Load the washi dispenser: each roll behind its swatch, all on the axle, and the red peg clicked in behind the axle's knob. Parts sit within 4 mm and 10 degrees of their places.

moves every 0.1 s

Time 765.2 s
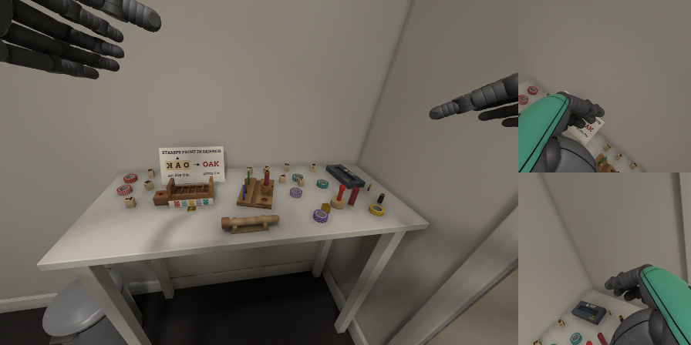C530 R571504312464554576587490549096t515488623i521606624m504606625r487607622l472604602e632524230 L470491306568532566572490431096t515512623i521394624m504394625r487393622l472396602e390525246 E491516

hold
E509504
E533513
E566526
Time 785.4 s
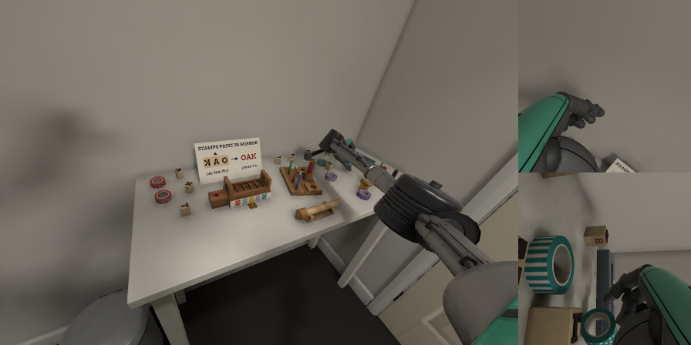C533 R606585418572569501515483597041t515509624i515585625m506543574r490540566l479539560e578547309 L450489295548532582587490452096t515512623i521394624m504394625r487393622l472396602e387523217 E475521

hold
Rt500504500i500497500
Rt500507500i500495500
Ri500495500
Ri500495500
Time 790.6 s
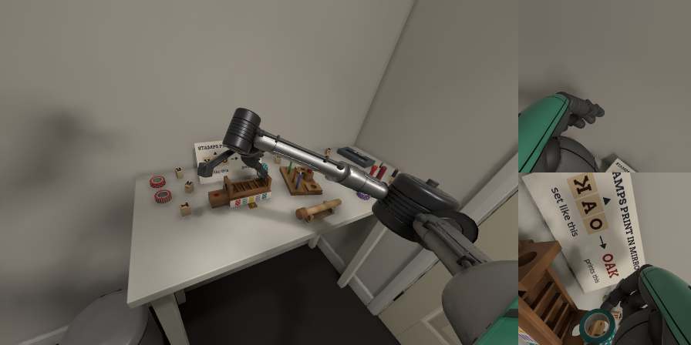C533 R513569363555579526457500591023t515520624i515571626m506545563r490542556l478541551e577548309 L450489295548532582587490452096t515512623i521394624m504394625r487393622l472396602e387523217 E475521

R500513500
R500509500
R500506500
R500505499
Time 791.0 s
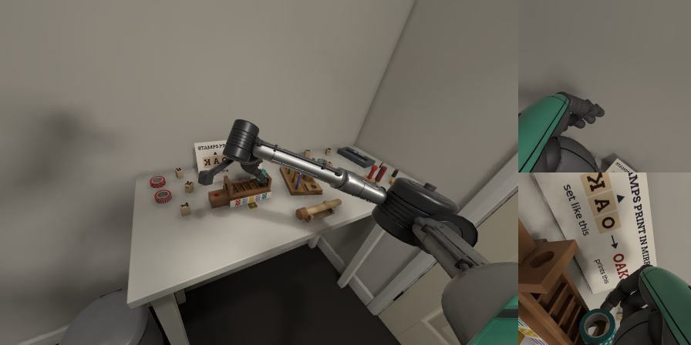C533 R513573363555579526457499591023t515520624i515571626m506545563r490542556l478541551e578549309 L450489295548532582587490452096t515512623i521394624m504394625r487393622l472396602e387523217 E475521

R501504500
R502503501
R503503501
R502503500
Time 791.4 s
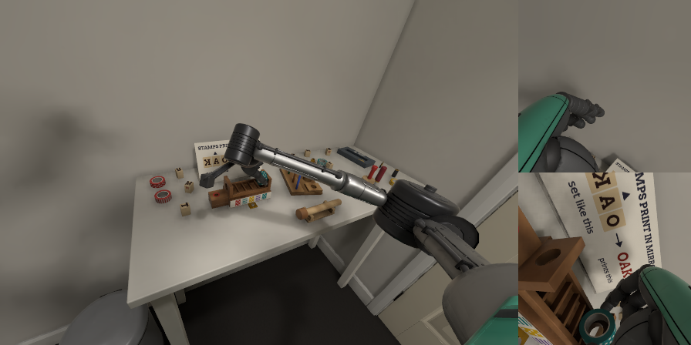C533 R513575363555579526457500591023t515520624i515571626m506545563r490542556l478541551e579550309 L450489295548532582587490452096t515512623i521394624m504394625r487393622l472396602e387523217 E475521

R500503500501499499500
R498505499503500493500
R496506498505500488500
R496504498505500491500
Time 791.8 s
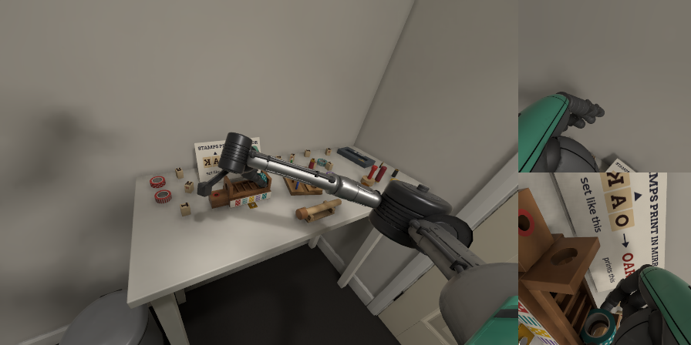C533 R513577363562573529457500590023t515520624i515571626m506545563r490542556l478541551e576551309 L450489295548532582587490452096t515512623i521394624m504394625r487393622l472396602e387523217 E475521

hold
hold
hold
Rt501509498i502491498r500501500l500501500
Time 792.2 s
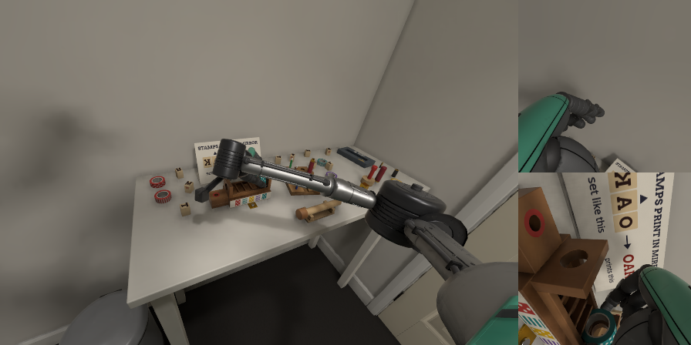C533 R512577363564570531457499590023t514520624i515571626m506545563r490542556l478541551e575551309 L450489295548532582587490452096t515512623i521394624m504394625r487393622l472396602e387523217 E475521

R500500500499500500500t500503500i500497500l500501500
R500499500499500501500t500499500i500501500r500499500l500499500
Rt500498500r500499500l500499500
R501500500500500500500t500498500i500502500
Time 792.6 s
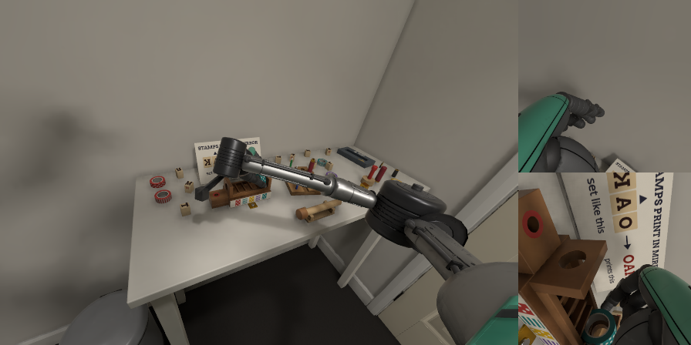C533 R512577363563571530457500590025t514518624i515573626m506545563r490541556l478541551e575551309 L450489295548532582587490452096t515512623i521394624m504394625r487393622l472396602e387523217 E475521

R500499500501500499500t500498500i500502500
R500494500t500495500i500507500m500500502r500500501l501500501
R500488500t501490500i500511500m500499506r500500504
R504479501500501502500i500510500r500499504l501499505
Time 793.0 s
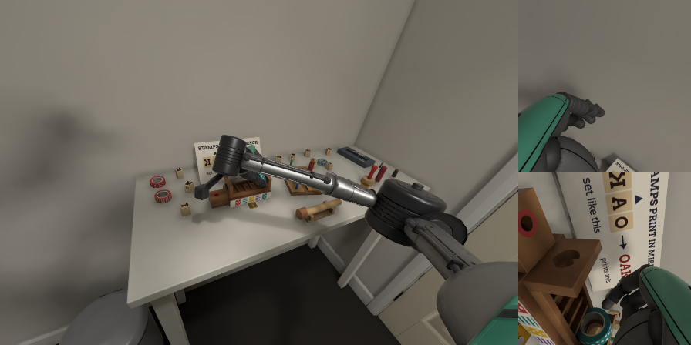C533 R513575363564570531457499590033t514513624i515580626m506544565r490541557l478541552e575550310 L450489295548532582587490452096t515512623i521394624m504394625r487393622l472396602e387523217 E475521

R509472503500502505500m500500506r500499507l500499504
R518469507499504511500m500500506l501498504
R527470511499507516500r500500504l500499504e526488494
R535472514500509520500l500500504
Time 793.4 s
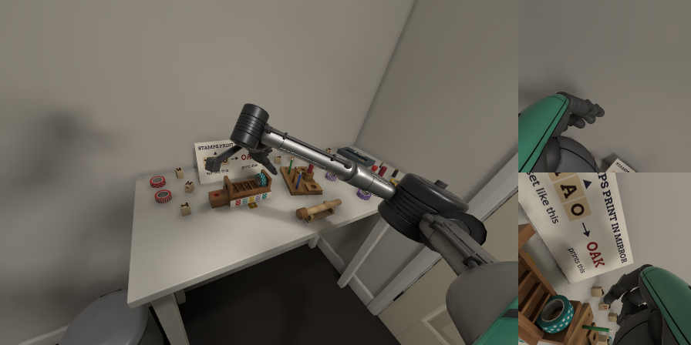C533 R518564365557578528462495592042t515508624i515585626m506544572r490540564l479539556e582546309 L450489295548532582587490452096t515512623i521394624m504394625r487393622l472396602e388523217 E475521

R542475516500511524500t500501500r500500502
R547481518499512527500m500500501
R550487520499512528500
R551494520500513529500e544491469
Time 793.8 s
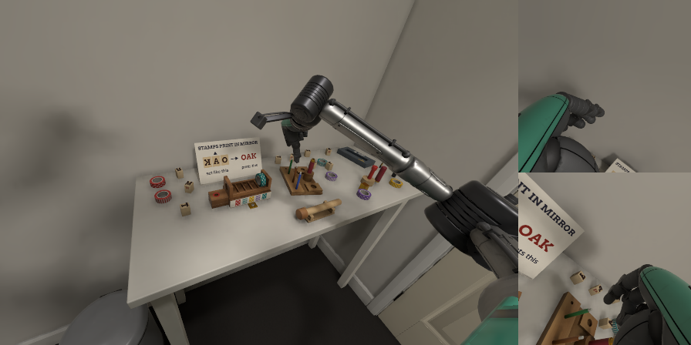C533 R538555373524595519484484598041t515508624i515585626m506543574r490540566l478539560e599544300 L450489295548532582587490452096t515512623i521394624m504394625r487393622l472396602e387523217 E475521

R552499519500513530500
R553505519500513530500
R552512519500513530500
R551518519500513529500
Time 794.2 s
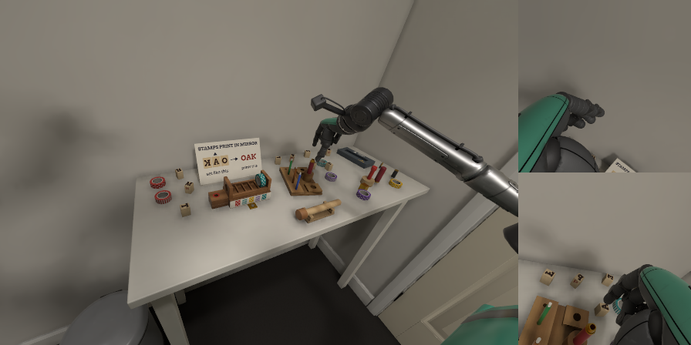C533 R559558382483597518512484598041t515508624i515585626m506543574r490540566l478539560e616538284 L450489295548532582587490452096t515512623i521394624m504394625r487393622l472396602e387523217 E475521

R549524518500512529500
R546529516500511527500
R541531514500511524500
R534532512500509519500
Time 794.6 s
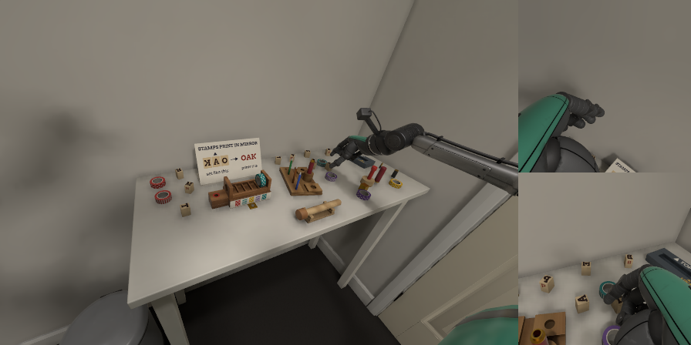C533 R577569389450583523533493594041t515508624i515585626m506543574r490540566l478539560e622530275 L450489295548532582587490452096t515512623i521394624m504394625r487393622l472396602e387523217 E475521

R527530510500507515500
R518523506500505510500
R511515503500503506500
R505507501500501503500
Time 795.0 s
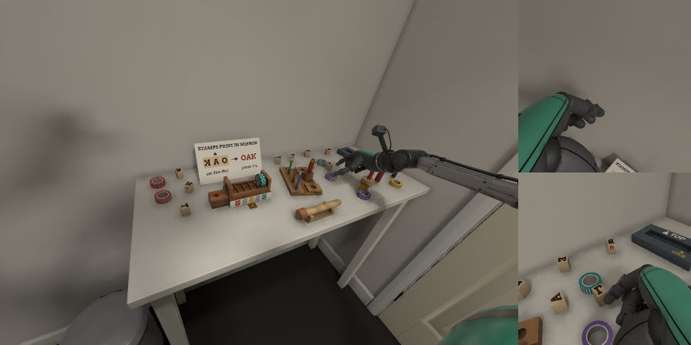C533 R586579393438574528541500591041t515508624i515585626m506543574r490540566l478539560e622531274 L450489295548532582587490452096t515512623i521394624m504394625r487393622l472396602e387523216 E475521

hold
hold
hold
R498505501
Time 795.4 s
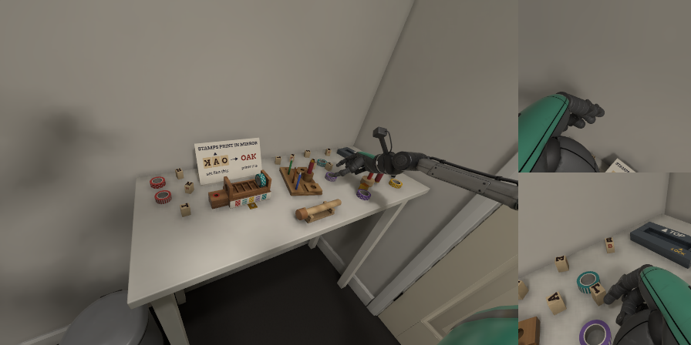C533 R586579393438573528541500591041t515508624i515585626m506543574r490540566l478539560e622531275 L450489295548532582587490452096t515512623i521394624m504394625r487393622l472396602e387523217 E475521

R497511502
R496515502
R497515502
R497513501
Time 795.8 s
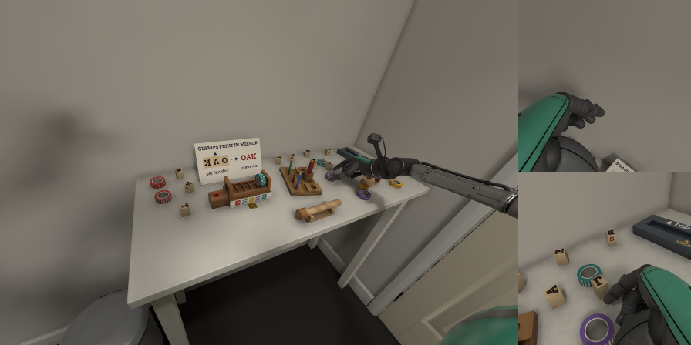C533 R585585394438573528541500591041t515508624i515585626m506543574r490540566l478539560e621534276 L450489295548532582587490452096t515512623i521394624m504394625r487393622l472396602e387523216 E475521

R498509500
R499504500
R500501500
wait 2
Rt500503500i500499500
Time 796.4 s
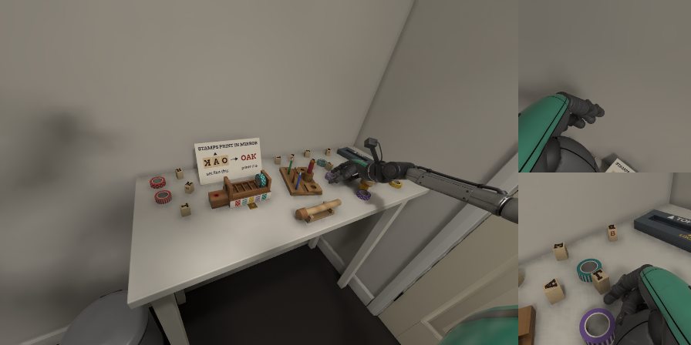C533 R584588394438573528541500591041t515509624i515585626m506543574r490540566l478539560e621535277 L450489295548532582587490452096t515512623i521394624m504394625r487393622l472396602e387523217 E475521

Rt500505500i500497500
hold
Rt500504500i500497500
Rt500504500i500497500
Ri500496500
Rt500503500i500496500
Rt500503500i500495500
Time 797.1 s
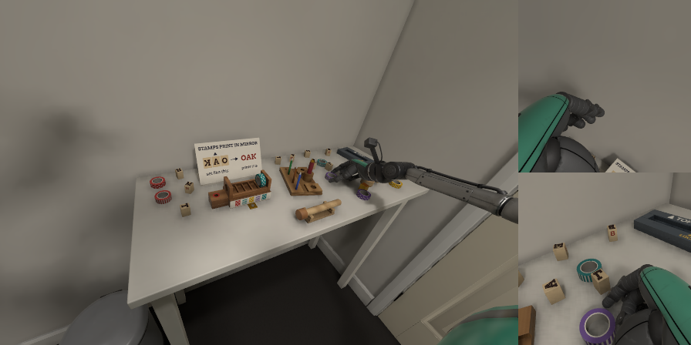C533 R584588394438573528541500591031t515515624i515580626m506543574r490540566l478539560e621535277 L450489295548532582587490452096t515512623i521394624m504394625r487393622l472396602e387523217 E475521

Rt500504500i500494499
Rt500504500i500494499
Rt500504500i500494500
Rt500504500
